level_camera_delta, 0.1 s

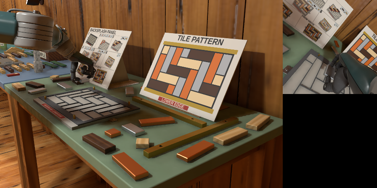R -247 301 1198, 1 100 1, 81 -1 59, 19, tips 17 23 107, 17 69 108, 6 45 62, -10 43 56, -22 42 51. Base. Camera 1232, 0 29 96, 100 2 0

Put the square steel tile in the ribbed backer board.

R544513494501500500484t501512495i502488495m500500500r500499500l501500500
